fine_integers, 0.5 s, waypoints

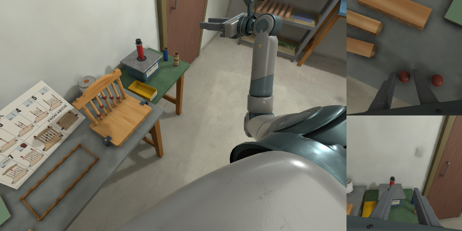R 651 -546 456, 94 16 -30, 17 -99 0, 44. L 242 695 25, 19 28 -94, 82 -57 0, 42. Base. Camera 113 -38 806, 48 -30 -83, -53 -85 0
65073,-54649,45648,-24463,-2091,-17930,4449,24168,69520,2517,-26087,-13694,-4567,4243,0,0,0

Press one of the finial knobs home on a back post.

65078,-54649,45643,-24466,-2085,-17920,4449,24201,69534,2256,-26083,-13684,-4590,243,-3,-3,-4
